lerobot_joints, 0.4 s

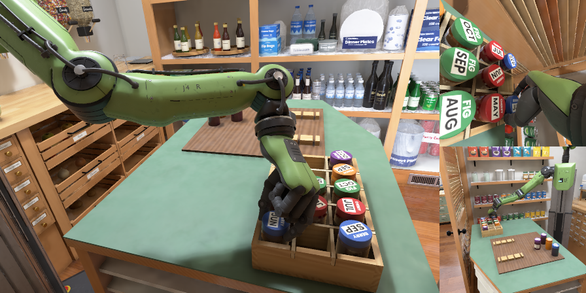R joints 22 46 56 -94 56, 359 -643 974, -46 4 -89, 0 -100 -4, 24, tips 14 20 124, 16 72 125, 7 45 63, -10 43 56. Torso joints 858. Base. Camera 115 -877 1293, 48 75 -46, 82 -57 -8
{"j1.pos": 21.7, "j2.pos": 46.2, "j3.pos": 56.4, "j4.pos": -94.1, "j5.pos": 56.0, "grip.pos": 25, "thumb_x.pos": 14.2, "thumb_y.pos": 19.8, "thumb_z.pos": 124.1, "index_x.pos": 15.5, "index_y.pos": 72.5, "index_z.pos": 125.3, "middle_x.pos": 6.7, "middle_y.pos": 44.8, "middle_z.pos": 63.2, "ring_x.pos": -9.9, "ring_y.pos": 43.0, "ring_z.pos": 55.7, "t1.pos": 858.5, "forward.pos": 0.0, "left.pos": 0.0, "turn_left.pos": 0.0}

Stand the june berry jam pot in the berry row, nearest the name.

{"j1.pos": 21.9, "j2.pos": 46.1, "j3.pos": 55.9, "j4.pos": -93.8, "j5.pos": 55.9, "grip.pos": 28, "thumb_x.pos": 14.5, "thumb_y.pos": 17.1, "thumb_z.pos": 124.2, "index_x.pos": 16.0, "index_y.pos": 74.6, "index_z.pos": 125.3, "middle_x.pos": 6.7, "middle_y.pos": 44.8, "middle_z.pos": 63.1, "ring_x.pos": -9.9, "ring_y.pos": 42.3, "ring_z.pos": 56.5, "t1.pos": 858.3, "forward.pos": 0.0, "left.pos": 0.0, "turn_left.pos": 0.0}
